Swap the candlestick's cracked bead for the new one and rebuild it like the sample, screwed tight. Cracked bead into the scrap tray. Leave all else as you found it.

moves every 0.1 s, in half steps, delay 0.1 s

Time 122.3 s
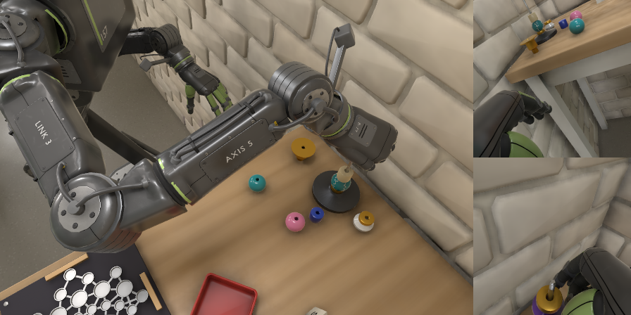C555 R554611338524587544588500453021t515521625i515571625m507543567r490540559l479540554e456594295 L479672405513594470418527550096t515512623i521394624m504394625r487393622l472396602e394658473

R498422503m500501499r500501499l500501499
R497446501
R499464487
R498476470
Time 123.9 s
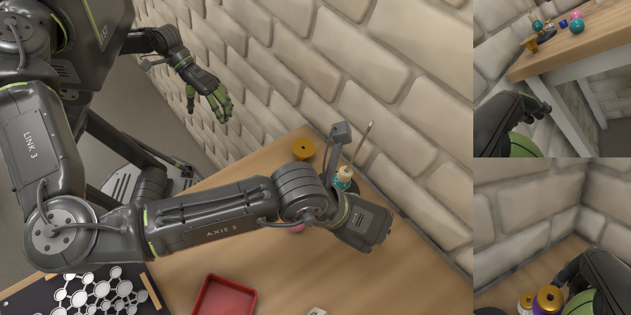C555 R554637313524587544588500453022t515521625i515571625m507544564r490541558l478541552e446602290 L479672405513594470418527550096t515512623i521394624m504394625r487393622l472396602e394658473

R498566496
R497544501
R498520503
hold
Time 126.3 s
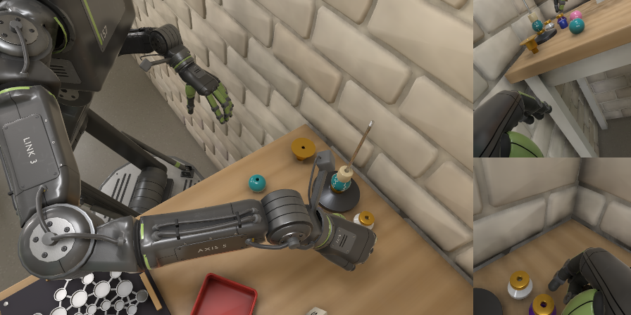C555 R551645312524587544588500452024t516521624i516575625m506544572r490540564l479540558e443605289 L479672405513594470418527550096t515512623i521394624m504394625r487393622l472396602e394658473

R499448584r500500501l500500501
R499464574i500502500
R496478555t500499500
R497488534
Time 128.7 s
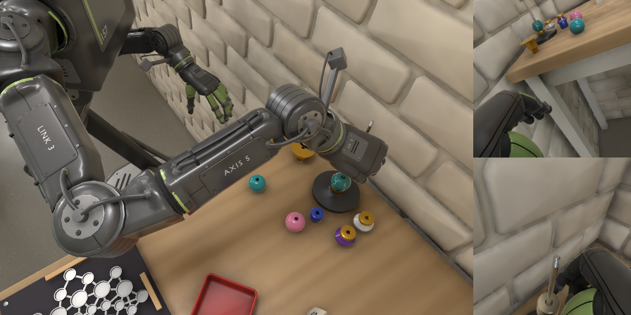C555 R554620338524587544588500453012t515527624i515565625m507544566r490540559l479540554e455599295 L479672405513594470418527550096t515512623i521394624m504394625r487393622l472396602e394658473

R501388503e524456511
R498412503e518464509
R500436500m500501499r500501499l500501499e510472507
R508458488 Le500500500
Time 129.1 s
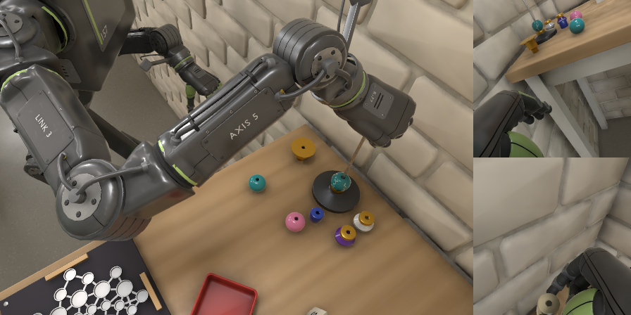C555 R554597338524587544588500453012t515528624i515565625m507544563r490541557l478541552e459589297 L479672405513594470418527550096t515512623i521394624m504394625r487393622l472396602e394658473

R518476473
R528504454r500501499l500501499
R537526441
R535562444
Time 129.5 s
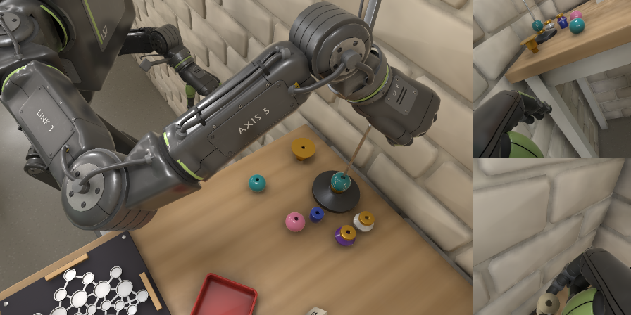C555 R557592334523587544588500453013t515528624i515565625m507545563r490542557l478541551e462587298 L479672405513594470418527550096t515512623i521394624m504394625r487393622l472396602e394658473

R528584454e491532496
R525594459e492532497
R522596460
R524596461500500500500
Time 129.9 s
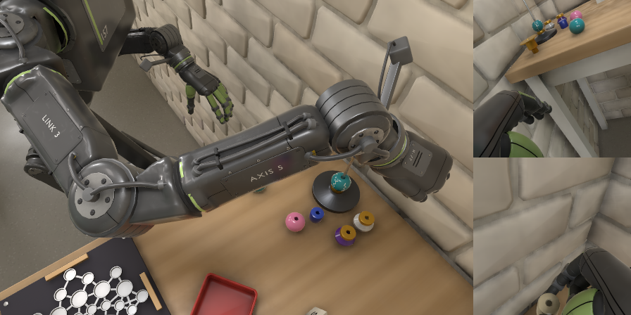C555 R566610320523587544588500453013t515528624i515565625m507545563r490542556l478542551e461593298 L479672405513594470418527550096t515512623i521394624m504394625r487393622l472396602e394658473

R524596461
R524594461
R522592464
R516588472
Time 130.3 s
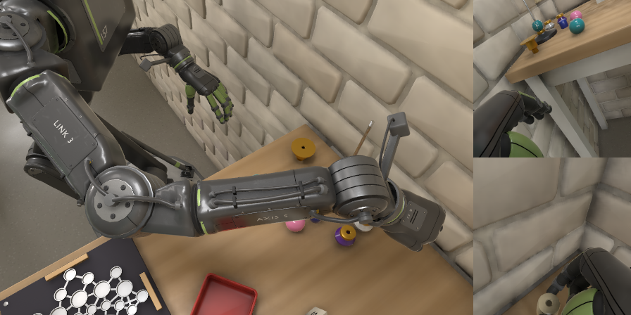C555 R571629312523587544588501453013t515528624i515565625m507545563r490542556l478542551e463601302 L479672405513594470418527550096t515512623i521394624m504394625r487393622l472396602e394658473

R511584481
R506566492
R500546500
R499522502
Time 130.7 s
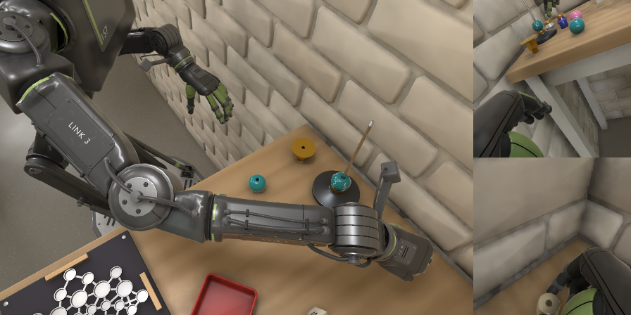C555 R575649306524586544588500453013t515528624i515565625m507545563r490542556l478542551e466607307 L479672405513594470418527550096t515512623i521394624m504394625r487393622l472396602e394658473

hold
hold
R498496503
R496498502
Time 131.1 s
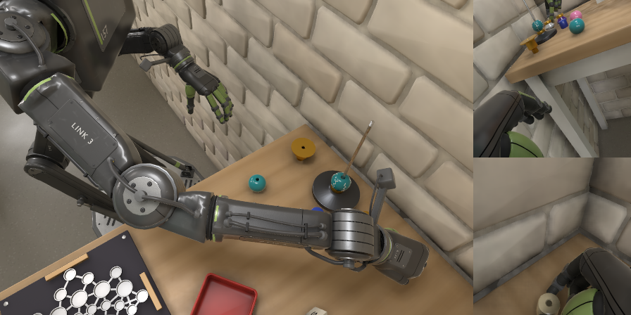C555 R575653306524587544588500453013t515528624i515565625m507545563r490542556l478542551e467609308 L479672405513594470418527550096t515512623i521394624m504394625r487393622l472396602e394658473

R499506502498500499500
R501514503
R499516504
R498512503t501508498i501492498
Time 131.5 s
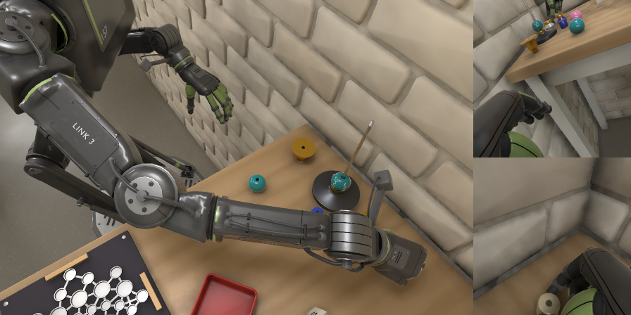C555 R575655306524587543588499453013t515528624i515565625m507545563r490542556l478542551e467610309 L479672405513594470418527551096t515512623i521394624m504394625r487393622l472396602e394658473

R498506503t500503499i500497499
Rt500499500i500501500
Rt500497500i500504500
R499502502t500495500i500505500
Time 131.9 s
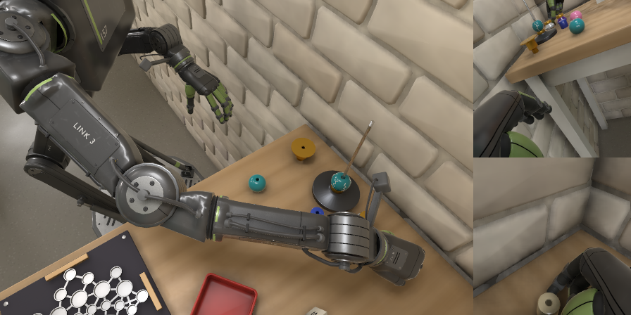C555 R575656306525587543588499452015t515526624i515567625m507545563r490542556l478542551e467610310 L479672405513594470418527550096t515512623i521394624m504394625r487393622l472396602e394658473

Rt500494500i500507500m500499505r500500503l501498503
Rt500496500i500504500m500499506r500499503l501497505
Rm500500506r500498507l500499503
Rm499500506r500500504l501498503
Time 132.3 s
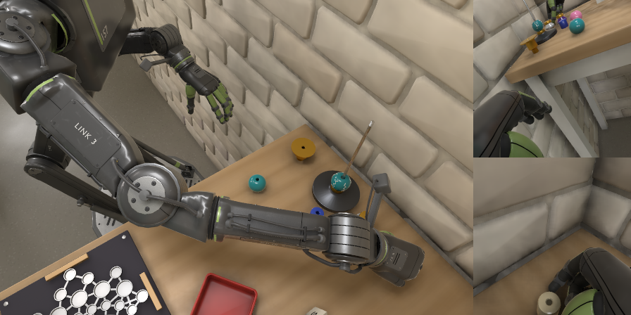C555 R575657306524587544588499452023t515521624i515573625m507544568r490542559l478540554e467611310 L479672405513594470418527550096t515512623i521394624m504394625r487393622l472396602e394658473

R494486498m499500505r500499503l501499503
R488470492r500500502
R479446498t500491500i500509500m500500502l500500502e476480464
R465424520r500500502l500500502e458474448
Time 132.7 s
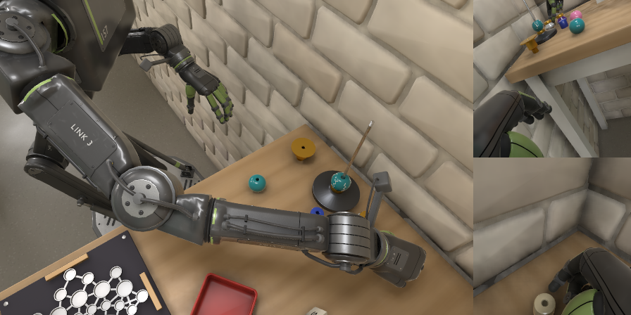C555 R574653305524587543588499452024t515520624i515574625m506544573r490541563l479539557e466610308 L479672405513594470418527550096t515512623i521394624m504394625r487393622l472396602e394658473

R450426546r500500502
R439444570i500502500
R432470584
R431492589
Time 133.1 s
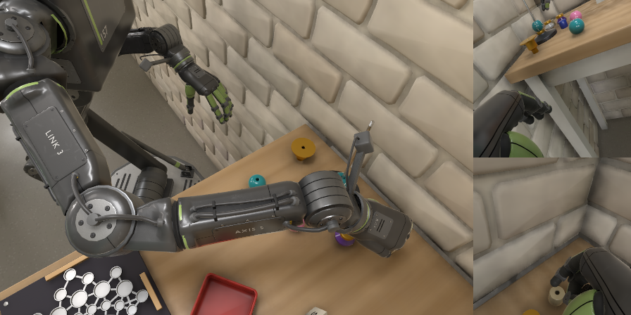C555 R563640316525587543588499452036t515512624i515582625m506544574r490541565l479539559e455606297 L479672405513594470418527551096t515512623i521394624m504394625r487393622l472396602e394658473

R440502578
R454502558
R473500537
R489498517
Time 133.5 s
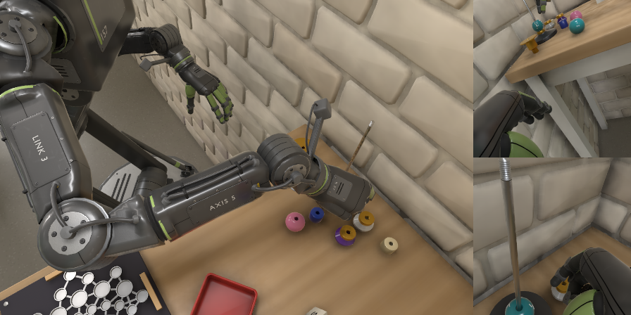C555 R551640330524587544588499453037t515511624i515582625m506544574r490541566l479539559e447607292 L479672405513594470418527550096t515512623i521394624m504394625r487393622l472396602e394658473

hold
hold
R499498502
R499500504
R502506511
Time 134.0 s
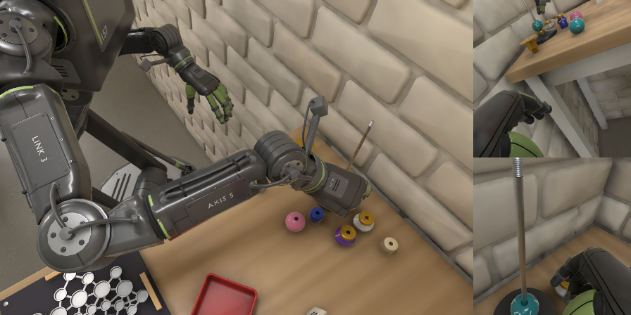C555 R550640331524587544588500453037t515511624i515582625m506544574r490541566l479539559e447607292 L479672405513594470418527551096t515512623i521394624m504394625r487393622l472396602e394658473

R507514519t500505500i500495500
R511524527t500506500
R515532532t500504500
R513528528t500504500i500497500
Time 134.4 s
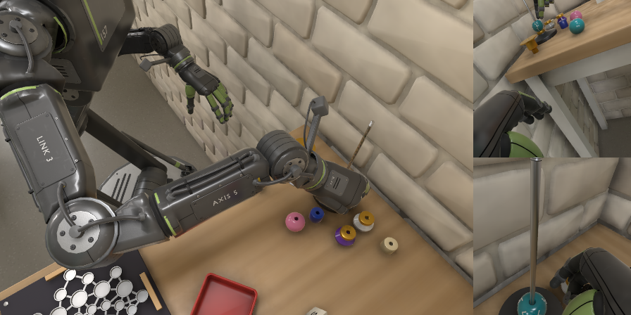C555 R552644335523587544588500453031t515515624i515578625m506544574r490541566l479539559e449609294 L479672405513594470418527550096t515512623i521394624m504394625r487393622l472396602e394658473

R508520517i500496500e511506509
R502510508t500504500i500495500
Rt500504500i500495500m500500499
Rm500500501
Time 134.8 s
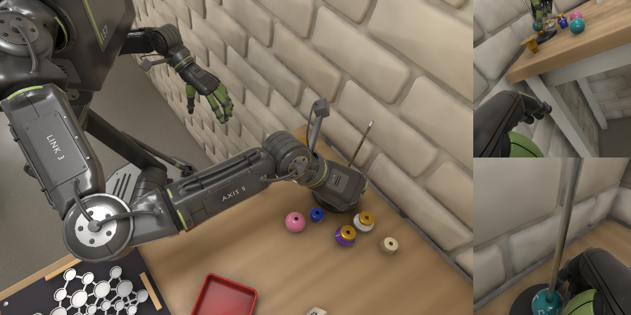C555 R554649338523587544588500453025t515519624i515574625m506544574r490541566l479539559e451611296 L479672405513594470418527550096t515512623i521394624m504394625r487393622l472396602e394658473

Rt500503500i500496500m500500501
Rt500501500i500498500
Rt500505499i500494499m500500498r500500499l500501499
Rt501510498i501490498m500500497r500500497l501500497
R498494503i501489498m500500497l501500497
R499480502t501511498i502488497m500500497r500500497l501500497
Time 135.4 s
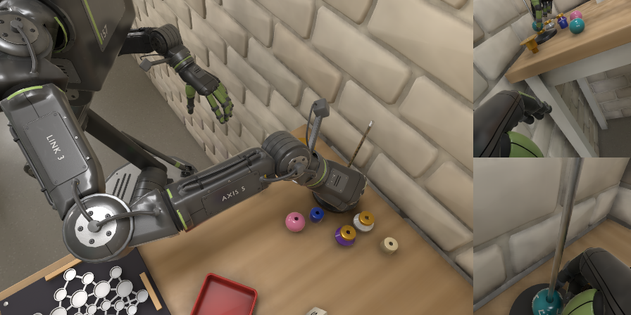C555 R554649338523587544588500453021t515522624i515571625m506544573r490541564l479539558e451611297 L479672405513594470418527550096t515512623i521394624m504394625r487393622l472396602e394658473

R499460502m500500497r499500497l500500497
R499428502m500500497
R499402502t501512498i501489498m500500497r500500497l500501498
R498388503
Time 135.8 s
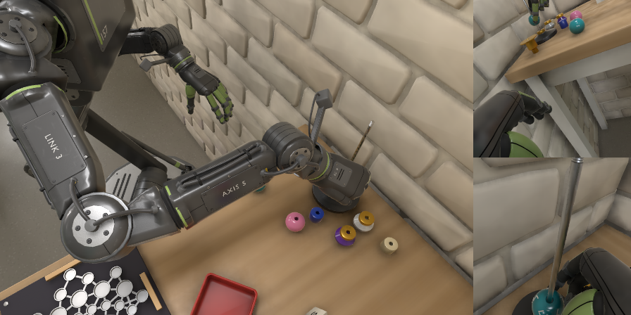C555 R554644338523587544588500453020t515522624i516570625m506544569r490541561l479539555e452608296 L479672405513594470418527550096t515512623i521394624m504394625r487393622l472396602e394658473

R498384503m500500497r500501497l500501498e517452497
R498382503
R499382502t501511498m500500497l500501499
R501386503m500501498r500501499l500501499
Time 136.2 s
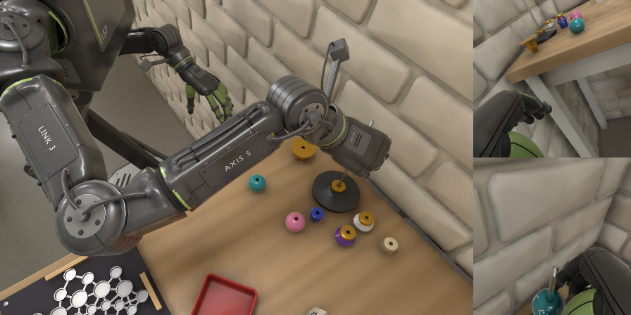C555 R554617338524587544588500453020t515522624i516571625m506544565r490541557l479540552e456599295 L479672405513594470418527551096t515512623i521394624m504394625r487393622l472396602e394658473

R499390504
R498414503
R494438501m500501499r500501499l500501500
R485462490
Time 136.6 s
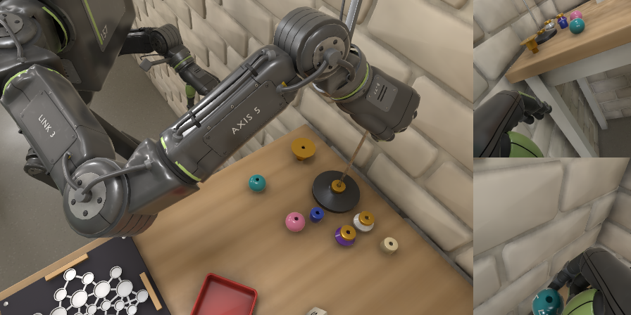C555 R554594338524587544588500453021t515522624i516571625m506545563r490542557l478541551e461590298 L479672405513594470418527550096t515512623i521394624m504394625r487393622l472396602e394658473

R471478476500502500500
R451502455499508502500e450500464
R436526440495514504500e432504454 Le500500500
R429542433494518506500
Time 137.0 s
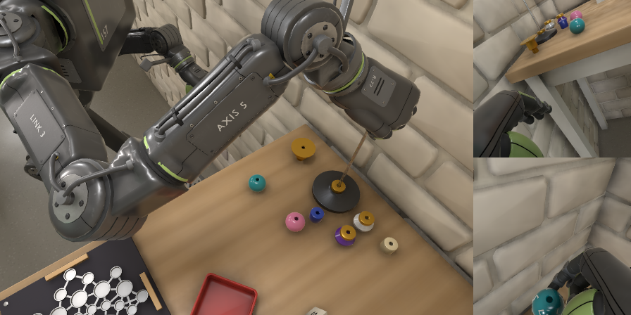C555 R548590333524587543587500451021t515522624i516571625m506545563r490543556l478542551e456588294 L479672405513594470418527551096t515512623i521394624m504394625r487393622l472396602e394658473

R428550435493518507500
R430546436493518507500
R430550436493518507500
R430550436493518507500
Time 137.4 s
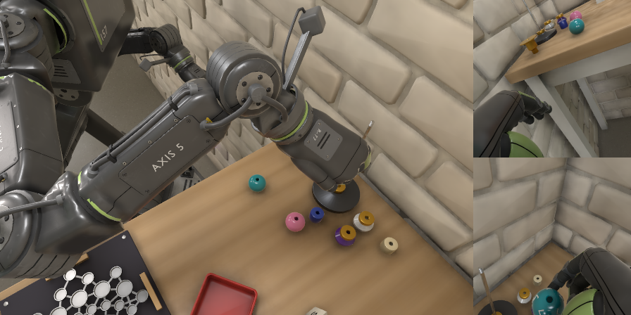C555 R535600319526590536581501441021t515522624i516571625m506545563r490543556l478542551e439590285 L479672405513594470418527551096t515512623i521394624m504394625r487393622l472396602e394658473

R430548436493518507500
R429548433493520507500
R429550433493520507500
R430550436493518507500
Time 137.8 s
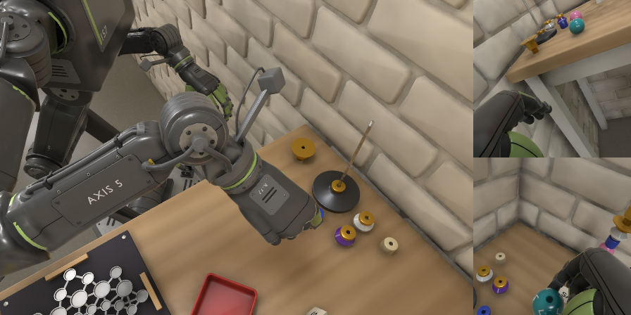C555 R520611304526593528571501430021t515522624i516571625m506545563r490543556l478542551e419588280 L479672405513594470418527550096t515512623i521394624m504394625r487393622l472396602e394658473

R431550437493518507500
R431550434493518507500
R433552435494518506500
R441558444494516506500
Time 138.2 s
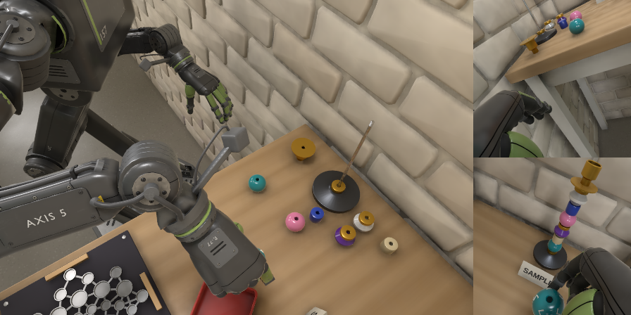C555 R503625287524595518559501419021t515522624i516571625m506545563r490543556l478542551e402581280 L479672405513594470418527550096t515512623i521394624m504394625r487393622l472396602e394658473

R454564454496514507500
R472558474
R489546491
R498526499
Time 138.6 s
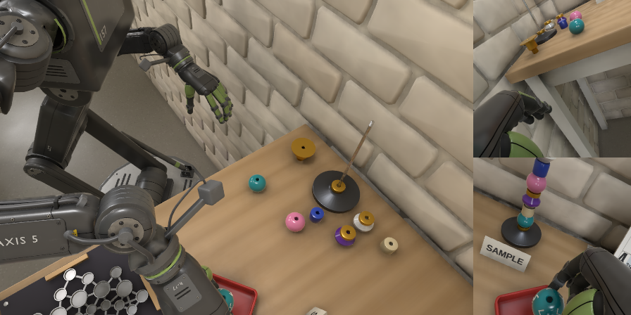C555 R492638277522597514551500414021t515522624i516571625m506545563r490543556l478542551e395577282 L479672405513594470418528550096t515512623i521394624m504394625r487393622l472396602e394658473

hold
hold
R501496503498502499500
hold
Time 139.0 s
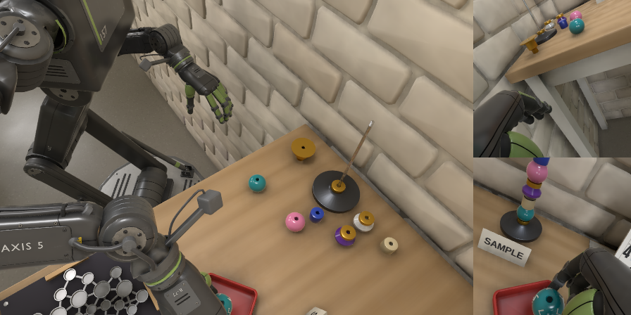C555 R492642276522597514551501414021t515522624i516571625m506545563r490543556l478542551e395577282 L479672405513594470418527550096t515512623i521394624m504394625r487393622l472396602e394658473

hold
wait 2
R503498502
hold
R503498502
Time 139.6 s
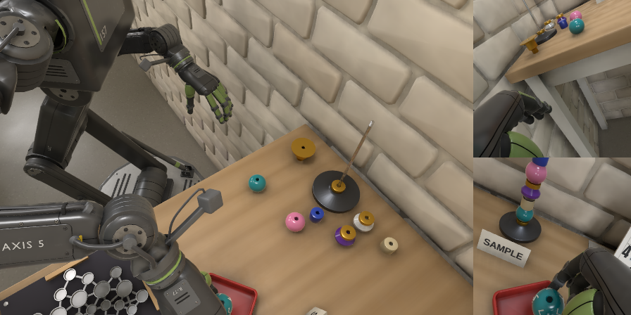C555 R492642276523597513550500413021t515522624i516571625m506545563r490543556l478542551e395577282 L479672405513594470418527551096t515512623i521394624m504394625r487393622l472396602e394658473

hold
hold
hold
R502514508
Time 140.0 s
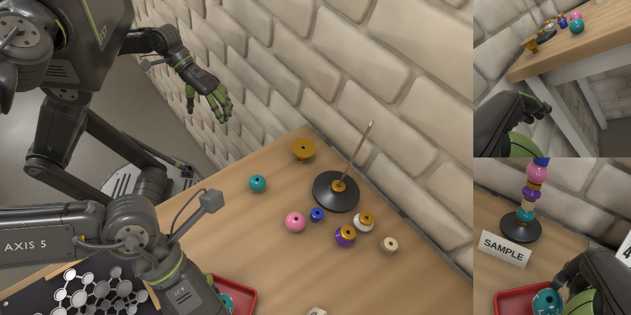C555 R493642276523597513550500413021t515522624i516571625m506545563r490543556l478542551e396577282 L479672405513594470418527550096t515512623i521394624m504394625r487393622l472396602e394658473

R502532511
R502548511
R503556507
R502546504
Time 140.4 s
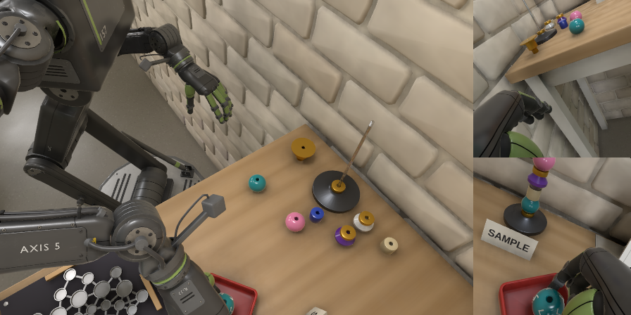C555 R493648278523597513550500413021t515522624i516571625m506545563r490543556l478542551e398579281 L479672405513594470418528550096t515512623i521394624m504394625r487393622l472396602e394658473

R501530503t501508498i501491498
R501514503t500503500i500497500
R501504503t500499500i500501500
Rt500497500i500503500
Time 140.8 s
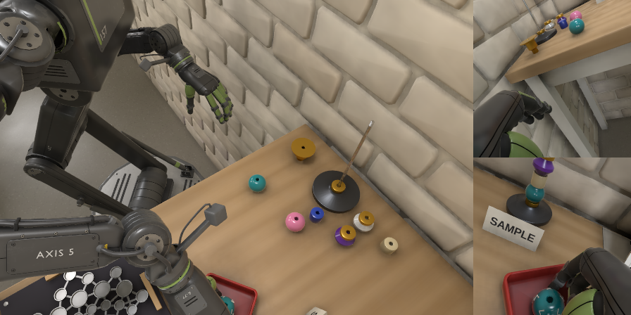C555 R493656278523597513550500413022t515521624i515571626m506545563r490543556l478542551e400581281 L479672405513594470418528550096t515512623i521394624m504394625r487393622l472396602e394658473

Rt500495500i500505500
Rt500495500i500505500m500499505r500499502l501498502
Rt500497500m500498507r500498506l500499503
R499496502t500499500m500498507r500499504l501498505
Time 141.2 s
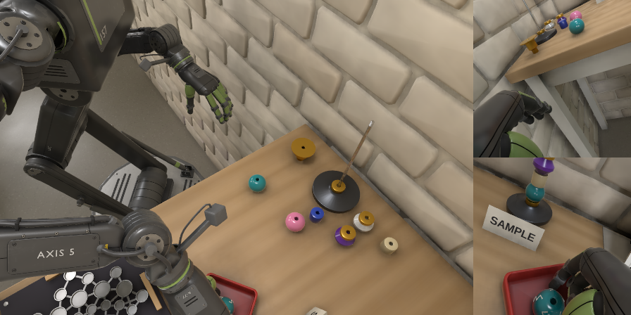C555 R493656278523597513550500413029t515516624i515577626m506545565r490542557l478541552e400581281 L479672405513594470418527550096t515512623i521394624m504394625r487393622l472396602e394658473

R496482499m500500506r500499503l500499503
R492462497m500500504r500500502l501498503
R488438497500498500500m500500503l501499503e465484505
R487424506501496498500t500496500i500504500r500500502e460480509
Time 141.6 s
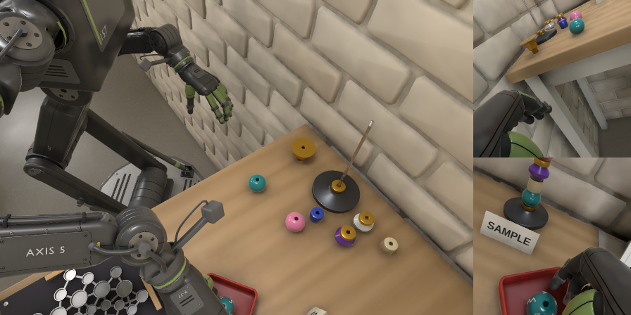C555 R492651278522597513550500413030t515516624i515577626m506543573r490541562l479539557e398579281 L479672405513594470418527550096t515512623i521394624m504394625r487393622l472396602e394658473

R499444538505488496500r500500502
R515480575506478494500r500500502l500500501
R527500593508474491500r500500502
R531510598510472492500
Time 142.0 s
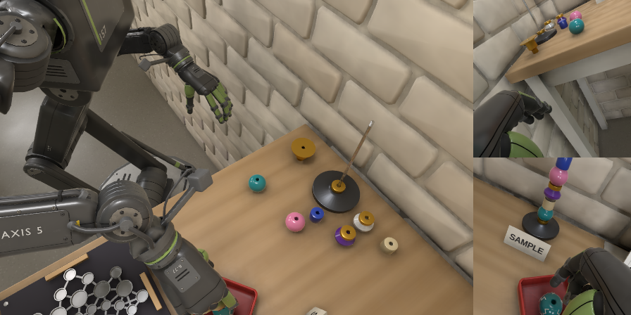C555 R493642288525595519560500420035t515512624i515581626m506543574r490541564l479539559e394577282 L478672405513594470418528550096t515512623i521394624m504394625r487393622l472396602e394658473

R532514599510472492500r500499501
R531514598509474489500
R530516599509474489500
R531514598510472492500
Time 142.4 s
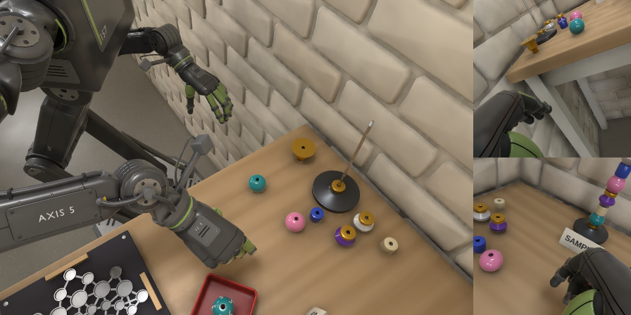C555 R499645310526592531575501434036t515512624i515581626m506543574r490540566l479539559e400581281 L479672405513594470418527550096t515512623i521394624m504394625r487393622l472396602e394658473

R530514595510472492500
R527512588508476491500
R520510571507482493500
R514506548505488496500
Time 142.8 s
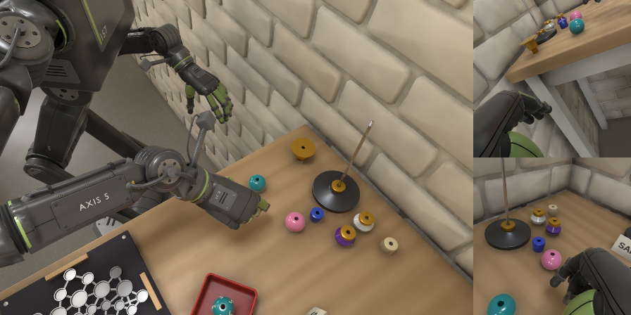C555 R505648330524588541586500449036t515512624i515581626m506543574r490540566l479539559e410589280 L479672405513594470418527550096t515512623i521394624m504394625r487393622l472396602e394658473

R506502523502494497500
R502498508501498498500
hold
hold
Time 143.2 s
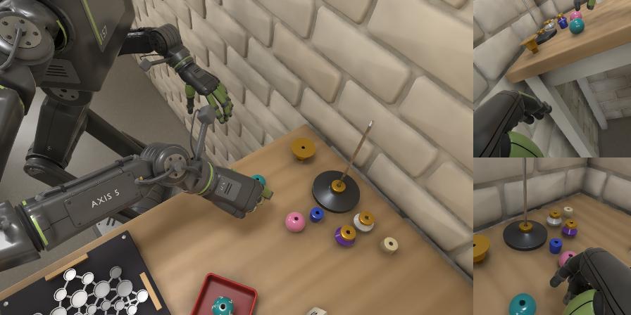C555 R506649334524587544588500453036t515512624i515581626m506543574r490540566l479539559e413591280 L479672405513594470418527550096t515512623i521394624m504394625r487393622l472396602e394658473

R505508511
R511518519t500504500i500496500
R516528530t500505500
R517534536t500504500
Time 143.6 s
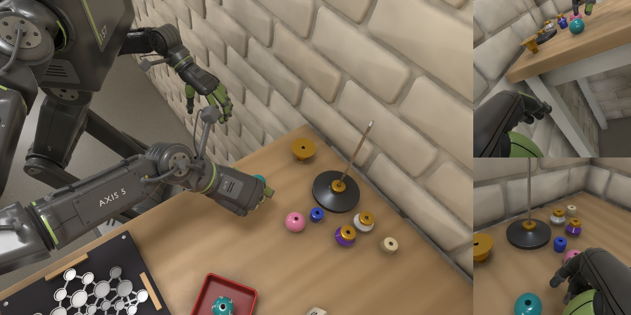C555 R507651336524587544588500453035t515513624i515580626m506543574r490540566l479539559e415593281 L479672405513594470418528550096t515512623i521394624m504394625r487393622l472396602e394658473

R513532531t500504500i500496500e533524508
R508522520t500499500i500499500
R503510509t500499500
R499504504t500499500i500501500
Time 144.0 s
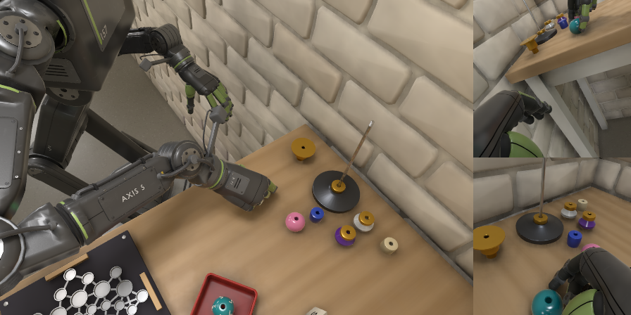C555 R510658342524587544588500453028t515516624i515576626m506543574r490540566l479539559e422599282 L479672405513594470418527550096t515512623i521394624m504394625r487393622l472396602e394658473

hold
Rt500506500i500494500
Rt500511500
Rt500506500i500494500
Rt500499500
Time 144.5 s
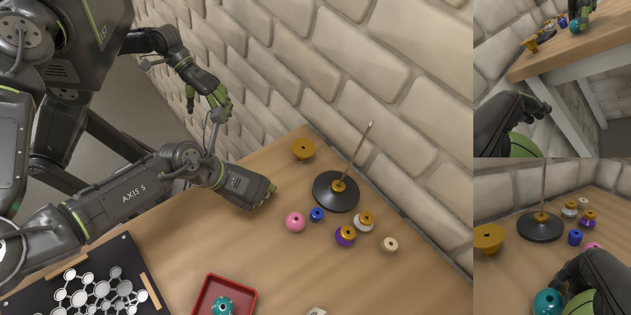C555 R510658342524587544588500453022t515521624i515572626m506543574r490540566l479539559e423599282 L479672405513594470418527550096t515512623i521394624m504394625r487393622l472396602e394658473

Rt500502499i500493498
Rt501508499i501490498m500500497r500500498l500501498
R499494502t501512498i501489498r500500497l501500497
R499478502t501513498i501491498m500500497l501500497
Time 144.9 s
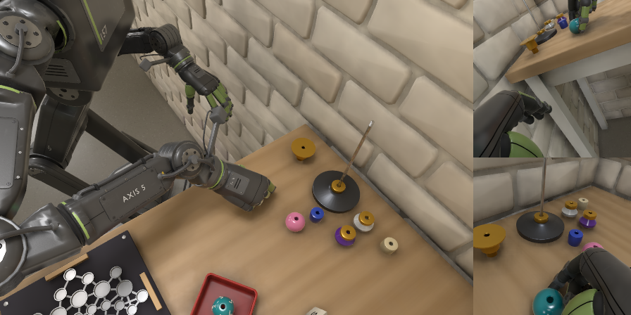C555 R510658342524587544588500453021t515521624i515570625m506543573r490540565l479539559e423599282 L479672405513594470418527550096t515512623i521394624m504394625r487393622l472396602e394658473

R502456501t501513498i501489498m500500497r500500497l501501497
R504426501m500500497r500500497l500500498
R512402501m500500497l500500498
R527394496m500500497r500500497l500500498
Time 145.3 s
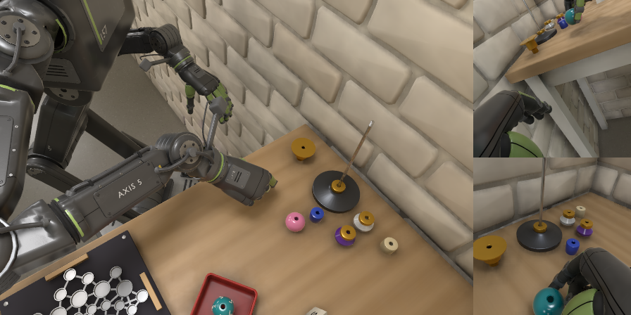C555 R511649342524587544588500453020t515522625i515570625m506543569r491540561l479539555e422596282 L479672405513594470418527550096t515512623i521394624m504394625r487393622l472396602e394658473

R542396492
R554400488m500500497r499501497l500501498
R559402487
R561402488e554484512
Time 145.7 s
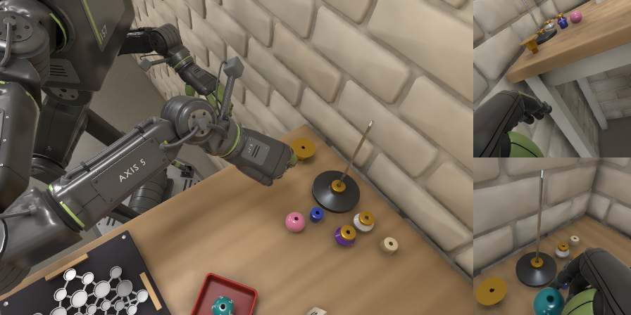C555 R519627340524587544588500453020t515522625i515570626m506543565r490540558l479540553e427593282 L479672405513594470418528550096t515512623i521394624m504394625r487393622l472396602e394658473

R561402488m500501499r500501499l500501499e559478516
R559404487e562476520
R559408487e564474523
R566420484500500500500t501512497i502488497m500501499r500502499l500501500 Le500498500
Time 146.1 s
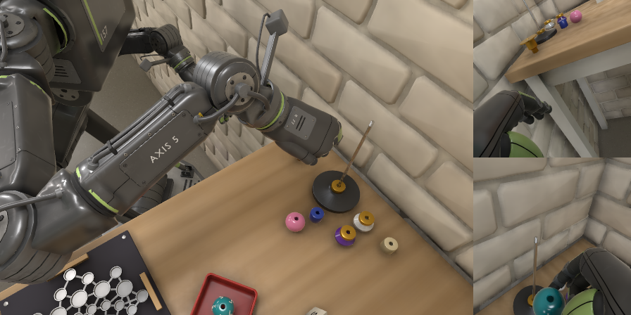C555 R533606336523587544588500453020t515522625i515570626m506544563r490541557l478541551e439589285 L479672405513595470418527550096t515512623i521394624m504394625r487393622l472396602e394658473

R572440483
R565466486
R548492489
R525498495
